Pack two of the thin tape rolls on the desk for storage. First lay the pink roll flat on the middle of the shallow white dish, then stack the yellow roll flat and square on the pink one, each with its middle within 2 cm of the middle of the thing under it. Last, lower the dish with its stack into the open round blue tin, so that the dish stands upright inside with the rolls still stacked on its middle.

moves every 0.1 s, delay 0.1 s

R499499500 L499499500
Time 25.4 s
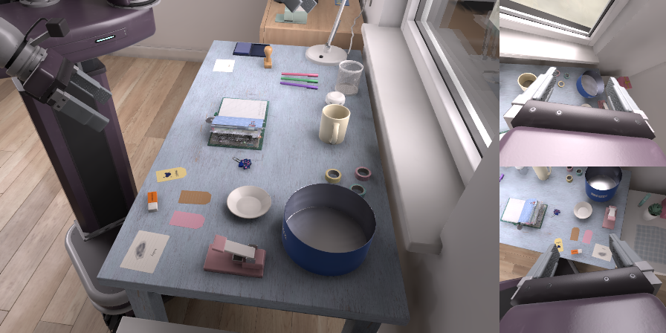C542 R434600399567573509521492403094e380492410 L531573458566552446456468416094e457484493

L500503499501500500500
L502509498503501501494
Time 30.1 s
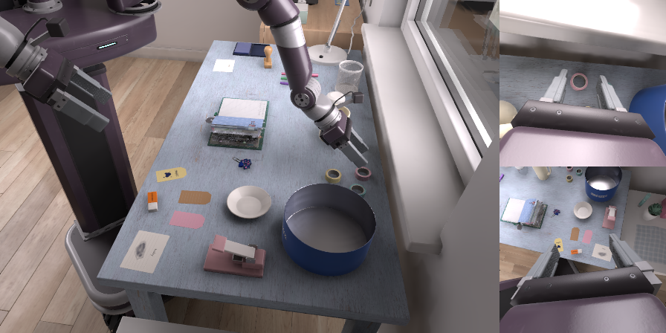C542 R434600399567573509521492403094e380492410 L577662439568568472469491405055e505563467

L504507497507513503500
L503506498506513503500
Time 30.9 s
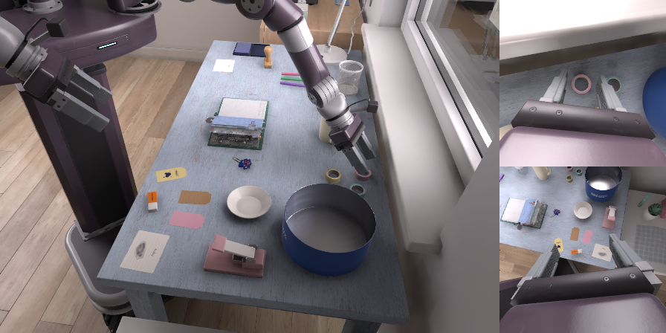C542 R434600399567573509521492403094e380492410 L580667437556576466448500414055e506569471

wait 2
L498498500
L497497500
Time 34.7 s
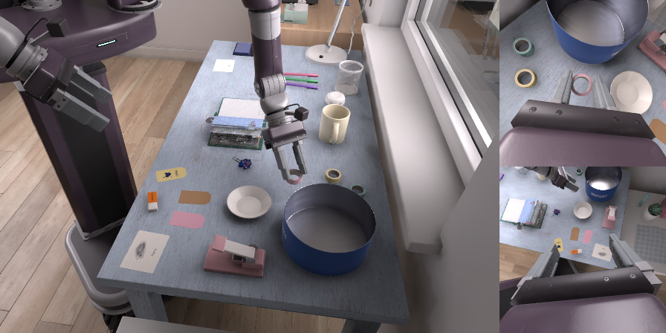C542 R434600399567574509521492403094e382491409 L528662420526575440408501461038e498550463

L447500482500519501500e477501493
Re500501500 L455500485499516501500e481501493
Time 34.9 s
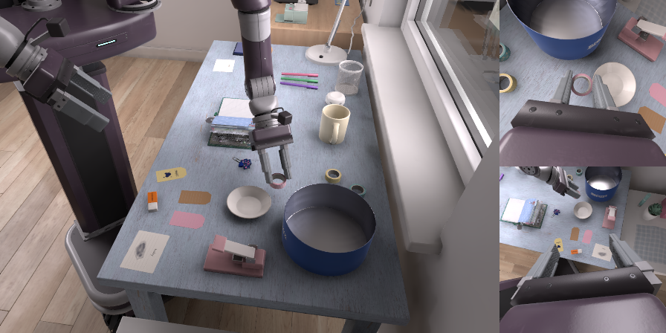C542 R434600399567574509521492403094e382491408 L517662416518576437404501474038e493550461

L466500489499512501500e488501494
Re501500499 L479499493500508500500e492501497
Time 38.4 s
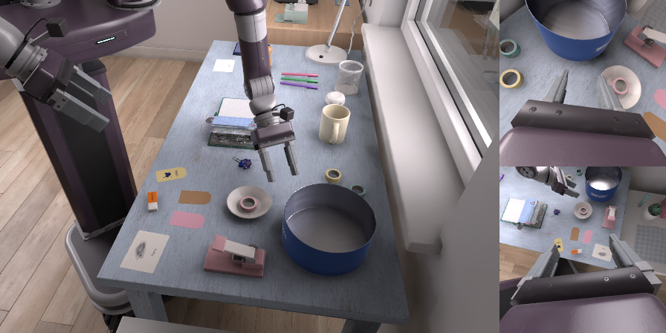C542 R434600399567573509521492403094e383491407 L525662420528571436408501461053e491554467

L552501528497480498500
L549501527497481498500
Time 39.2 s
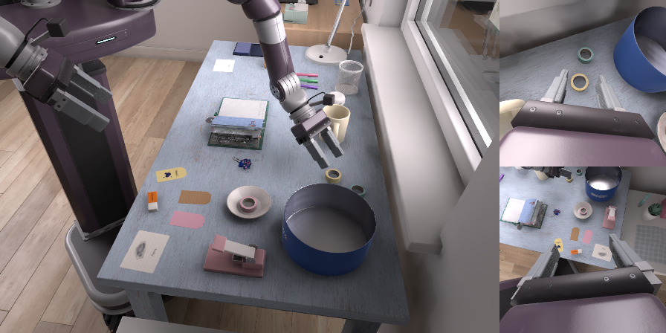C542 R434600399567573509521492403094e383491407 L557663437555565448431500428053e496562476

hold
hold
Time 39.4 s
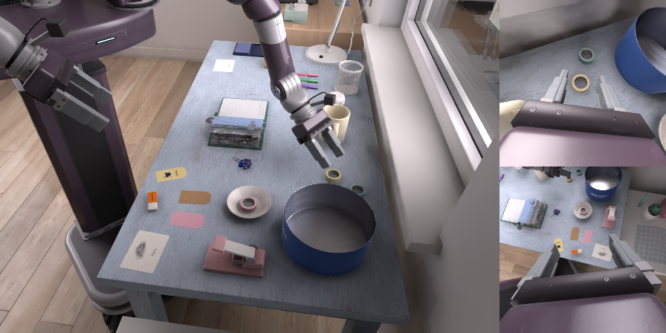C542 R434600399567573509521492403094e383491407 L557663437555565448431500427053e496563476

hold
hold
L500503499
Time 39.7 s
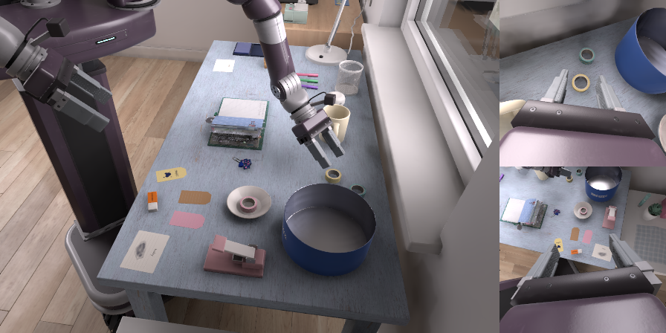C542 R434600399567573509521492403094e383491407 L557663437555565448432500427053e496563476

L501509497
L502516496
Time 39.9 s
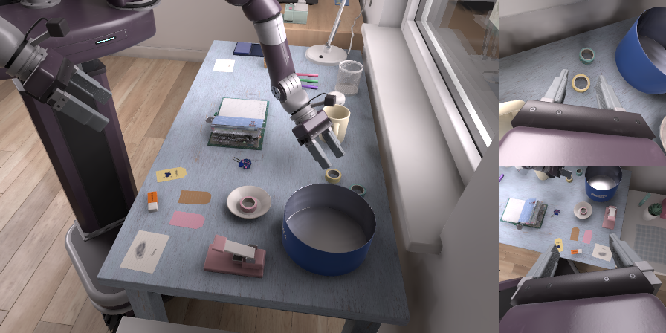C542 R434600399567573509521492403094e383491407 L557665436555566448432500427053e496563476

L504519495
L503517495
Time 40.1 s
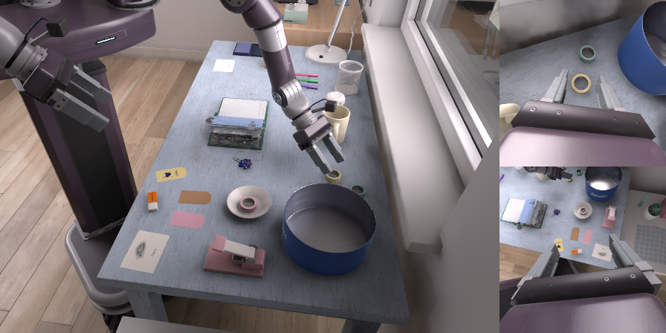C542 R434600399567573509521492403094e383491407 L558669435555566448431500427053e496567475

L502511496
L500505498
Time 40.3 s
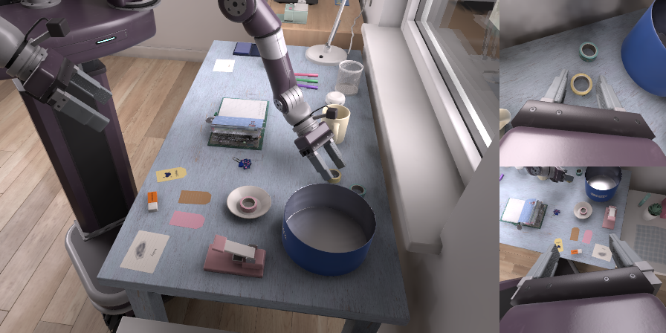C542 R434600399567573509521492403094e383491407 L559672434555566448431500427053e496572475

hold
hold
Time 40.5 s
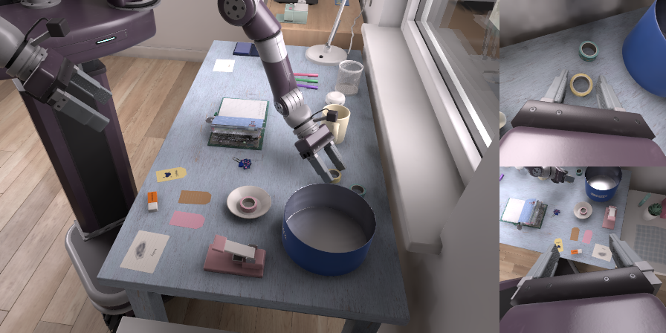C542 R434600399567573509521492403094e383491407 L559673434555566448431500427053e496574474

L499498501500500499482
hold
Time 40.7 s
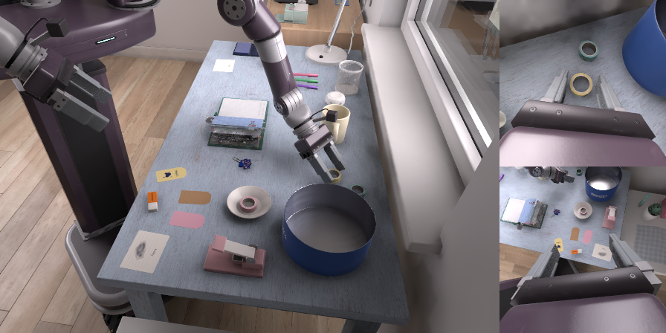C542 R434600399567573509521492403094e383491407 L559673434555565448431500427051e496574474

L499499500500500500500
hold
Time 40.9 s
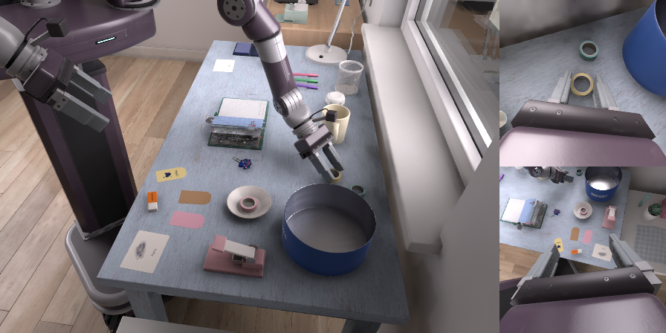C542 R434600399567573509521492403094e383491407 L559673434555565448431500427041e496574474

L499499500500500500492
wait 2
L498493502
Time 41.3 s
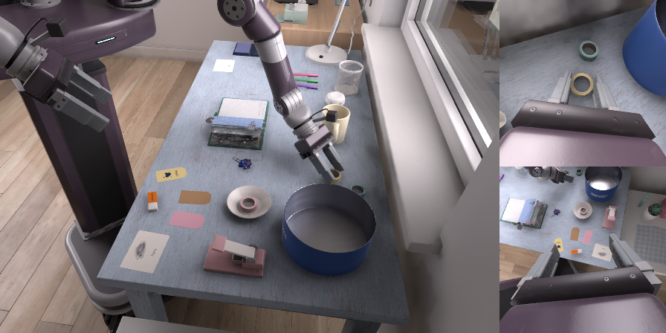C542 R434600399567573509521492403094e383491407 L559673434555565448431500427041e496574474

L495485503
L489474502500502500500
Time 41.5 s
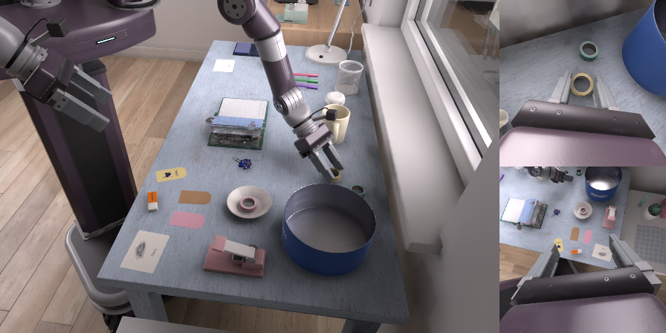C542 R434600399567573509521492403094e383491407 L559672434555565448432500427041e496573475

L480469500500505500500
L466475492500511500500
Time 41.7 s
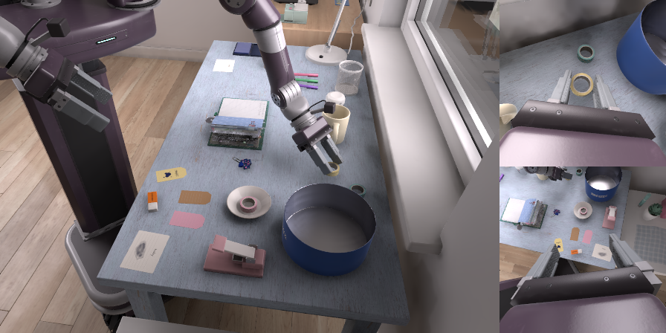C542 R434600399567574509521492403094e383491407 L557666435555565447430500428041e496568475

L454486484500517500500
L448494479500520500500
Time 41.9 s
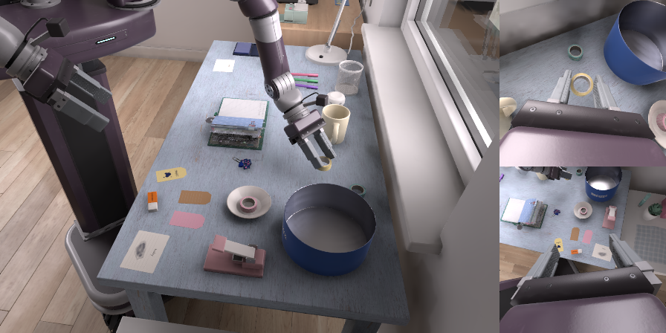C542 R434600399567573509521492403094e383491407 L548661433550565443424501435042e495561475

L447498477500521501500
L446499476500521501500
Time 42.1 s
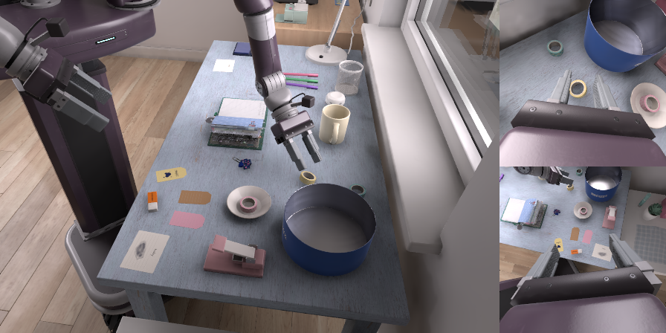C542 R434600399567573509521492403094e383491407 L538661428541566437416501446035e493558474

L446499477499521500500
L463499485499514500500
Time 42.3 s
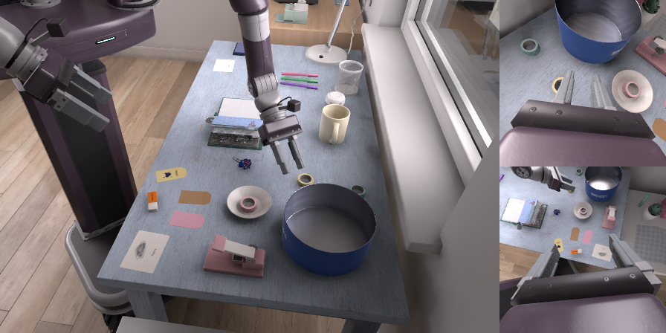C542 R434600399567573509521492403094e383491407 L527661423531566432409501459033e491556471

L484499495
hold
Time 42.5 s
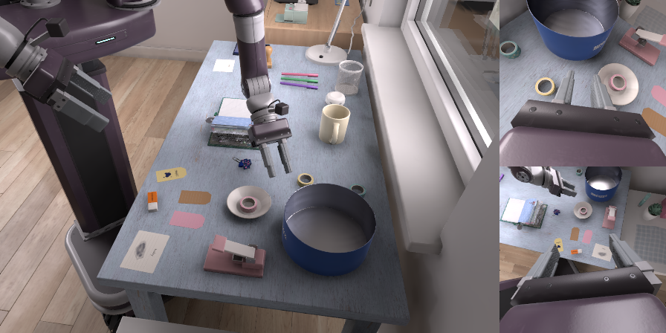C542 R434600399567573509521492403094e383491407 L520661421526566429406501466033e490556470

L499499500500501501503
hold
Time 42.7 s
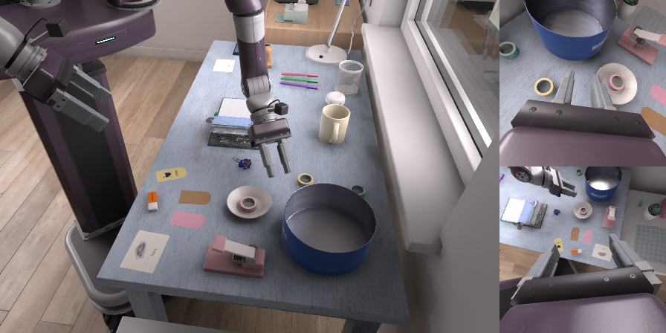C542 R434600399567573509521492403094e383491407 L520661421525566429406500467033e490555470

hold
L504500503500497500503
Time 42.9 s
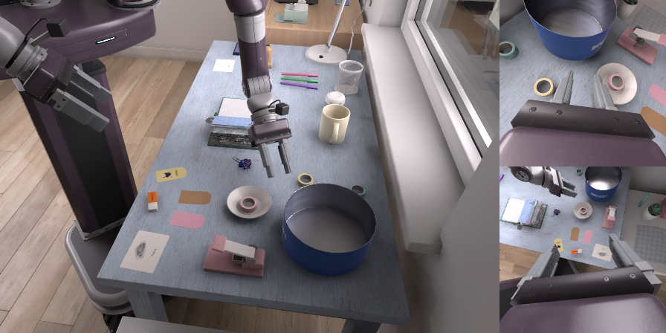C542 R434600399567573509521492403094e383491407 L520661421524566429405500467036e490555470

L511501508500494500511
L521502515500488500500
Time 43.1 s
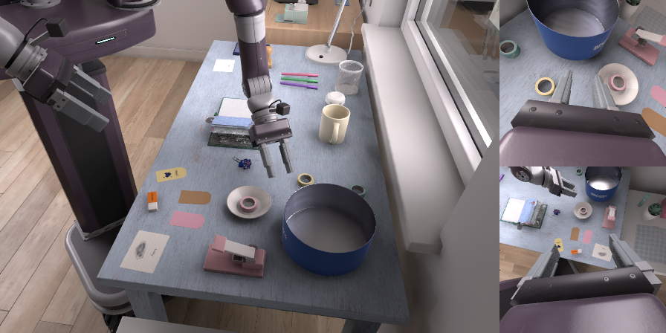C542 R434600399567573509521492403094e383491407 L522661422526566430406500465047e490556470

L529503519500483500507
L530505520500483500500
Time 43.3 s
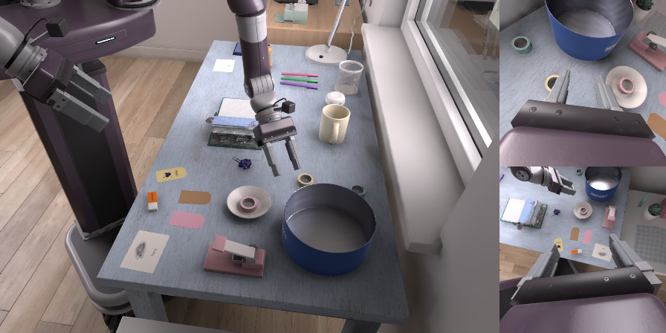C542 R434600399567573509521492403094e383491407 L527662425533566432410500456054e491556471

L527504518501485500500
L517502512501490500500
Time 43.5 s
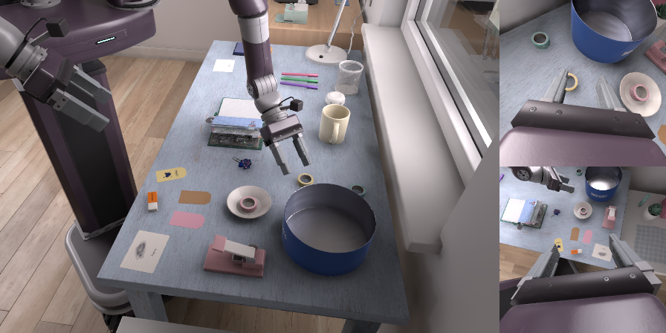C542 R434600399567573509521492403094e383491407 L534663429541566437416499446054e491558473

L508500507500494499500
L502499503500497499500
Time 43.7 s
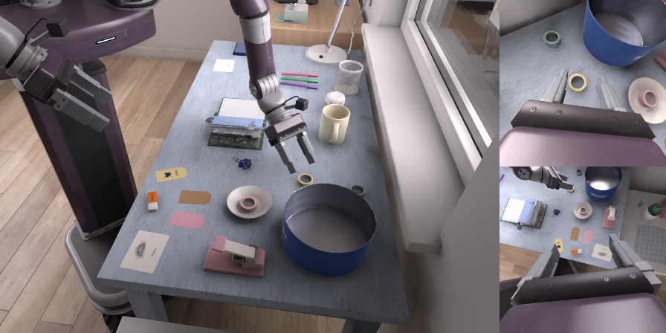C542 R434600399567573509521492403094e383491407 L537663431544566440420499440054e492559473

L500499501
hold
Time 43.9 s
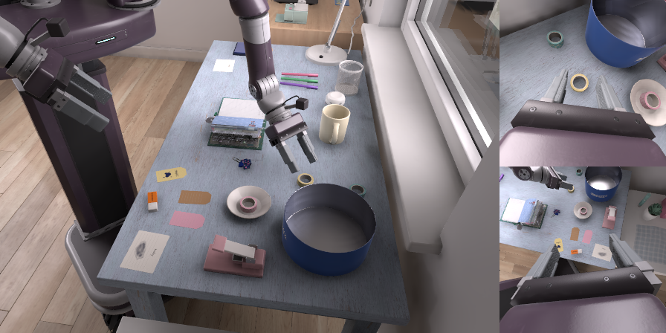C542 R434600399567573509521492403094e383491407 L537663432546566440421500439054e492559474

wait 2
L500503499
L502509498
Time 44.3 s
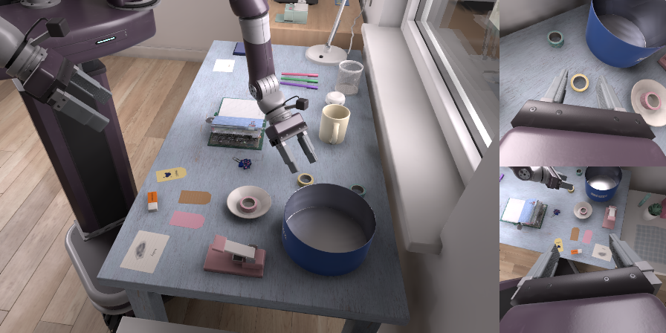C542 R434600399567573509521492403094e383491407 L538664432546566440421500439054e492559473

L504516496
L504519495
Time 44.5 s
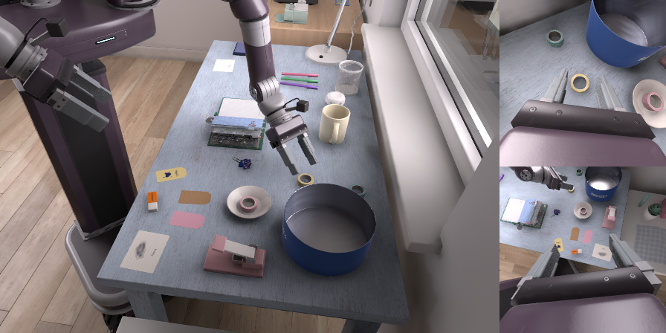C542 R434600399567573509521492403094e383491407 L538666431546566440421500439054e492561473

L503517495
L502512497
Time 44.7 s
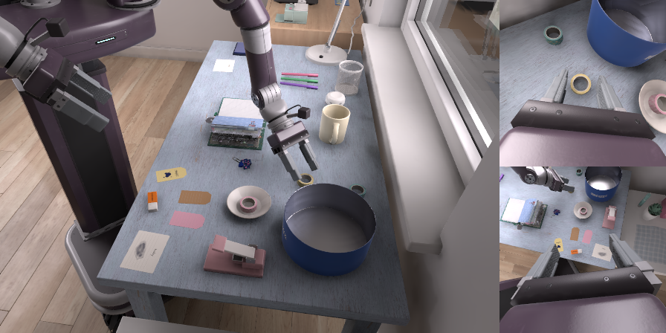C542 R434600399567573509521492403094e383491407 L539670430545566440421500439054e492566473

L501505499
hold
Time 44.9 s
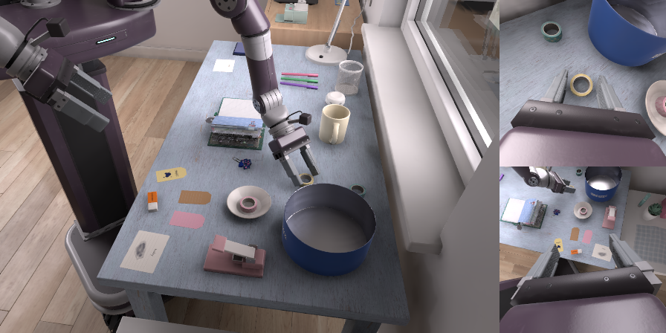C542 R434600399567573509521492403094e383491407 L540673429546566440421500439054e492569472

hold
L498499500500500500481
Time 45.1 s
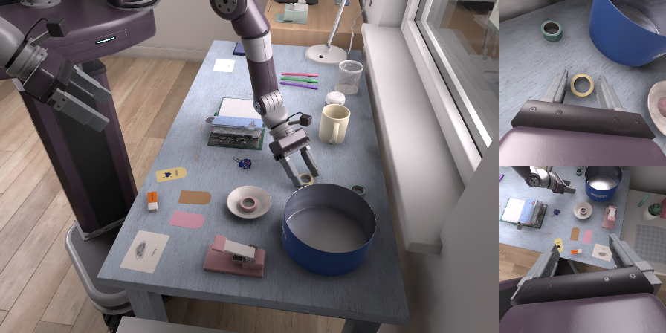C542 R434600399567573509521492403094e383491407 L540674429546566440421500439054e492570472

hold
L499499500
